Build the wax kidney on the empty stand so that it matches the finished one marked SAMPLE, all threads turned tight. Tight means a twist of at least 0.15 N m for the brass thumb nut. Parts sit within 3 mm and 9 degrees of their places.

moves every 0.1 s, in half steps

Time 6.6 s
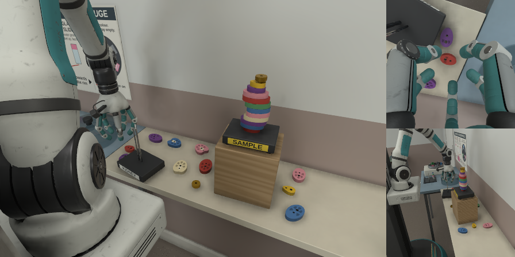C531 R433607426502600497455503589056t500465647i533489647m521529647r481531648l466489647e445475351

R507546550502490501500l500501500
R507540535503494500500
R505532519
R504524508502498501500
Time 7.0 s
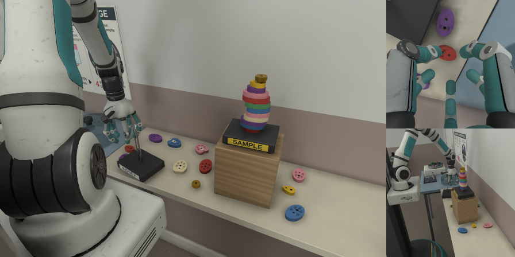C531 R434616433502600498451503587054t500465647i533489647m521529647r480529646l466489647e444481362

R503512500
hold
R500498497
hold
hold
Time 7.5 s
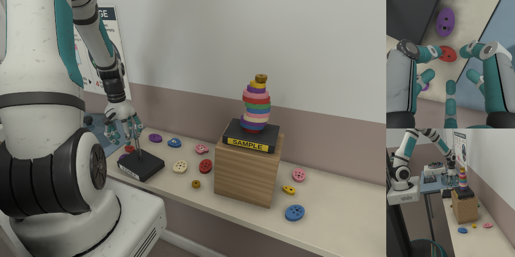C531 R434617433501600498451502587054t500465647i533489647m521529647r480529646l466489647e444482364

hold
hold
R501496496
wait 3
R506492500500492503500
